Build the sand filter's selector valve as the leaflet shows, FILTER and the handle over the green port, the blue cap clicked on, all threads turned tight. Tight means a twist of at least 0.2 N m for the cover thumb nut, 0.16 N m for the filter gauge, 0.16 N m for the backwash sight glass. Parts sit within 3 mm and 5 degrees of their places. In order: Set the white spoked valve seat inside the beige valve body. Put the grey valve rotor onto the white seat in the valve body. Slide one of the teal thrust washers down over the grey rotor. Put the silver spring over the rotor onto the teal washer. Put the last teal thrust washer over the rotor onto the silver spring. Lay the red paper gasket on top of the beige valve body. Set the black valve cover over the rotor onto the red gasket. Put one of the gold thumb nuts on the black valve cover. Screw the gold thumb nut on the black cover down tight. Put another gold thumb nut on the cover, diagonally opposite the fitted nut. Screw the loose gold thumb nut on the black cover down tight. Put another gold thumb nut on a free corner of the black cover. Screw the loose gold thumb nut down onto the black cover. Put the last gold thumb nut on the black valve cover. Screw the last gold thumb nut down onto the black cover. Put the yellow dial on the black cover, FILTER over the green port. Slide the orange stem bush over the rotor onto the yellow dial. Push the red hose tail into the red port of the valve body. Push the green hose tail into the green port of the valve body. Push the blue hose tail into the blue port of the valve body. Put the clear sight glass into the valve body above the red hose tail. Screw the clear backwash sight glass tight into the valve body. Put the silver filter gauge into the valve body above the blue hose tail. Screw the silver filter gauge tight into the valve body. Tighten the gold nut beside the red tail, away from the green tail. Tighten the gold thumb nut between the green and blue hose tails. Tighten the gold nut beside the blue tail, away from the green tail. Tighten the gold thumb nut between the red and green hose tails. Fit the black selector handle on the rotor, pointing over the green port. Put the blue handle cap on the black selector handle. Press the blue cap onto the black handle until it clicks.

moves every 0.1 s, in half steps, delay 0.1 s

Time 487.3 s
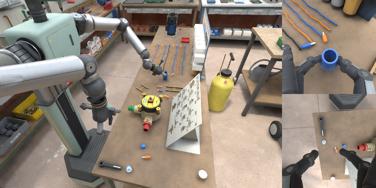C541 R455640360500600500523500597047t500467645i523603629m500531646r477600631e397548320 L542696546566566537549499413027t500524644i523413641m500479646r477409639e458594566

hold
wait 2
L498490499
L498480499
L498466499
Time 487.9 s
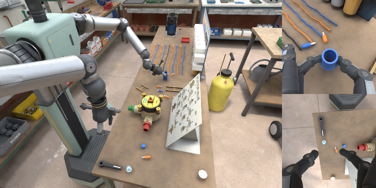C541 R455640360500600500523500597047t500467645i523603629m500531646r477600631e397548320 L542695546566566537549499413027t500524644i523416643m500479646r477411640e458594567

L498454499
L498444499
L498442499t500482494m500527489
L498456501t500481493m500529488
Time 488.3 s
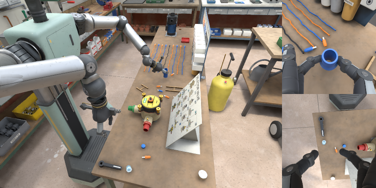C541 R455640360500600500523500597047t500467645i523603629m500531646r477600631e397548320 L543686545566566537549499413027t500524644i523416643m500479646r477411640e456590570

L500476500
hold
L498498499
hold
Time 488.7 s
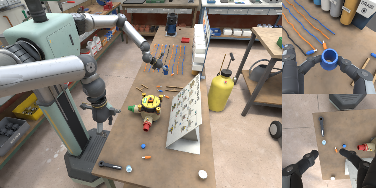C541 R455640360500600500523500597047t500467645i523603629m500531646r477600631e397548320 L543681546566566537549499413027t500524644i523416643m500479646r477411640e455588572

L491500487489498503500
L480504464468496510500
L474506448452492517500
L472506441447490519500e494494507
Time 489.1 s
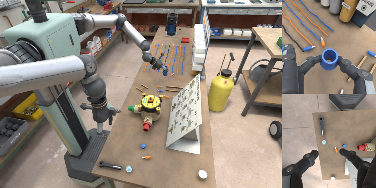C541 R455640360500600500523500597047t500467645i523603629m500531646r477600631e397548320 L541681542563571530551492414027t500524644i523416643m500479646r477411640e454588573

L472506439446488523500e499490504
L474506440448488526500
L474506440449486528500
L472508439451484531500
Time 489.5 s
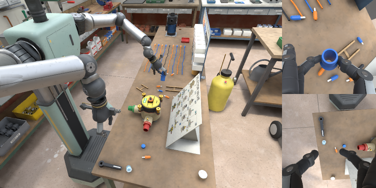C541 R455640360500600500523500597047t500467645i523603629m500531646r477600631e397548320 L535684528549587504561469427027t500524644i523416643m500479646r477411640e452586575

L474508442454484534500
L474508442456486536500
L474508440457486538500
L474508440461484539500
